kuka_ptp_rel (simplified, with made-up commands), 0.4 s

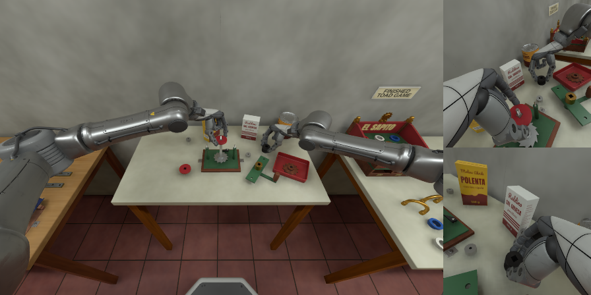R joints 51 62 -66 105 64 -36 47, 672 -204 791, -12 36 -93, 95 32 0, 25, tips 15 29 134, 26 70 136, 7 70 135, -12 46 60. L joints 61 45 -59 114 64 -57 52, 613 1 898, -22 -30 -93, -82 57 0, 26, tips 14 -20 134, 16 -76 135, 7 -49 68, -11 -47 60. Torso joints 641. Base. Head 0 46. Camera 137 -1 1341, 69 0 -72, 0 -100 0

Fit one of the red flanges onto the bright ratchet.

R: PTP_REL {A1 -0.02, A2 -0.04, A3 -0.02, A4 -0.05, A5 -0.02, A6 0.02, A7 -0.02}
R: GRIP(10.0)
L: PTP_REL {A1 -1.75, A2 -0.47, A3 -1.81, A4 -0.85, A5 -2.31, A6 2.14, A7 -0.33}
L: GRIP(11.4)
L: SET_thumb({thumb_x -1.0, thumb_y 0.0, thumb_z 0.0})
